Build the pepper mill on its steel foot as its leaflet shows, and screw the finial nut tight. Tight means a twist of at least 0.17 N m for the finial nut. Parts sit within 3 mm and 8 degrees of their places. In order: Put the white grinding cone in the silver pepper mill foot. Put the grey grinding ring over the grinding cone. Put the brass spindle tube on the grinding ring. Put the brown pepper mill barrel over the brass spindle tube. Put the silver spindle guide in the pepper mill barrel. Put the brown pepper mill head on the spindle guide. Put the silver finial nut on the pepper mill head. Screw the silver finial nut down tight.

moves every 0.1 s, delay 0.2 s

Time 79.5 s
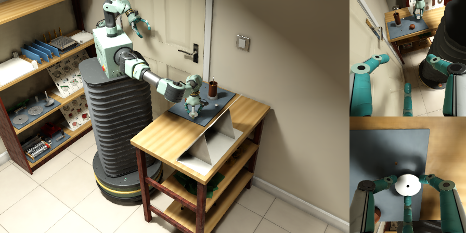C539 R530832663500600500409500460052t500466646i530517646m471517646e502750603 L445765805553564445450471418090t500553647i546474647m454474647e365777847

R523450536e525479531
R526454542e529479539
R528458545
R529461547
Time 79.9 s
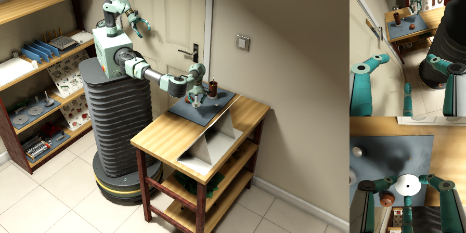C539 R537816672500600500409500460052t500466646i530517646m471517646e509744611 L445765805554564445450472418090t500553647i546474647m454474647e365777847

R530463548
R531466548
R529469546
R528472543
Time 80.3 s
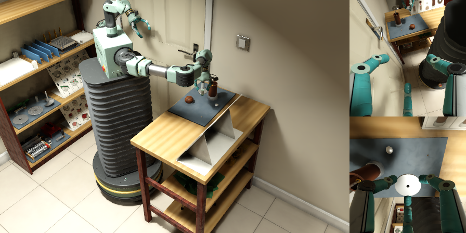C539 R549802690499600499409499460052t500466646i530517646m471517646e518737627 L445765805554564445450472418090t500553647i546474647m454474647e365777847

R524475539
R522479534
R518483529
R515488524
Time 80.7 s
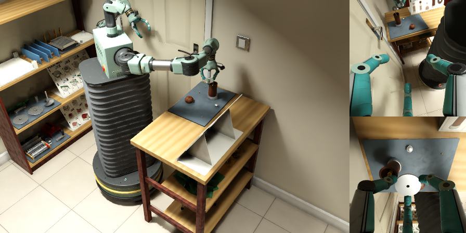C539 R557794702499600499409499460052t500466646i530517646m471517646e523732642 L445765805554564445450471418090t500553647i546474647m454474647e365777847

R511492518
R508497512
R505500507i486494496
hold
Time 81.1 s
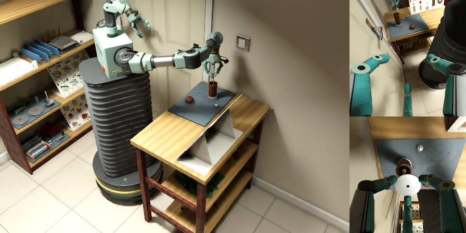C539 R563791711499600499409499460052t500466646i530517646m471517646e525731651 L445765805554564445450471418090t500553647i546474647m454474647e365777847

hold
hold
hold
hold
